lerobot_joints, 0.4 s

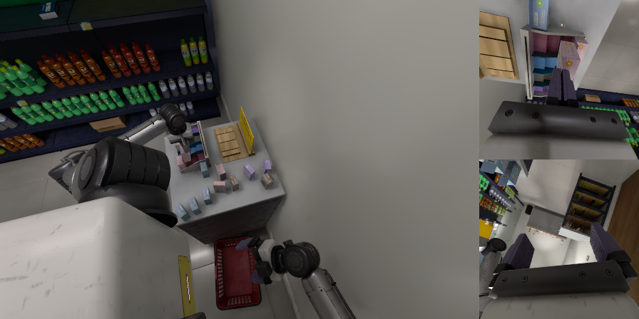R joints 58 12 -101 104 102 -68 64, 210 72 241, -71 19 -68, 18 -88 -44, 94. L joints -51 25 52 115 52 -90 -117, 70 585 206, 0 -1 -100, -100 -1 0, 1. Torso joints 622. Base. Head 74 60. Camera 178 64 895, 13 48 -87, 96 -27 0
{"right_j1.pos": 57.8, "right_j2.pos": 11.9, "right_j3.pos": -100.8, "right_j4.pos": 104.5, "right_j5.pos": 101.8, "right_j6.pos": -68.3, "right_j7.pos": 63.7, "right_grip.pos": 100, "left_j1.pos": -51.5, "left_j2.pos": 24.8, "left_j3.pos": 52.2, "left_j4.pos": 115.4, "left_j5.pos": 51.7, "left_j6.pos": -90.1, "left_j7.pos": -117.2, "left_grip.pos": 1, "t1.pos": 622.5, "forward.pos": 0.0, "left.pos": 0.0, "turn_left.pos": 0.0, "pan.pos": 74.5, "tilt.pos": 60.3}

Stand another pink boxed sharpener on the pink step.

{"right_j1.pos": 57.8, "right_j2.pos": 11.9, "right_j3.pos": -100.8, "right_j4.pos": 104.5, "right_j5.pos": 101.8, "right_j6.pos": -68.3, "right_j7.pos": 63.7, "right_grip.pos": 100, "left_j1.pos": -48.1, "left_j2.pos": 23.2, "left_j3.pos": 46.4, "left_j4.pos": 107.9, "left_j5.pos": 47.1, "left_j6.pos": -83.6, "left_j7.pos": -120.6, "left_grip.pos": 4, "t1.pos": 622.5, "forward.pos": -0.1, "left.pos": 0.0, "turn_left.pos": 0.0, "pan.pos": 74.4, "tilt.pos": 60.3}
